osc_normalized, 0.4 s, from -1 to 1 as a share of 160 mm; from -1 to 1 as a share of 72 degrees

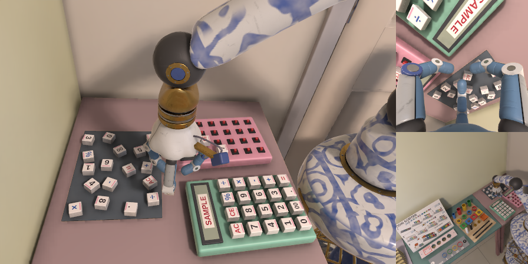R 518 22 55, -1 -1 -100, 95 30 -2, 31, tips 0 -24 133, 20 11 133, -20 11 133. Base. Camera 561 385 505, -16 -73 -67, -99 11 11

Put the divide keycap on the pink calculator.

[0.199, 0.154, -0.144, 0.004, 0.003, 0.234, 0.56, 0.000, 0.000, 0.000, 0.000, 0.000, 0.000, 0.000, 0.000, 0.000, 0.000, 0.000, 0.000]
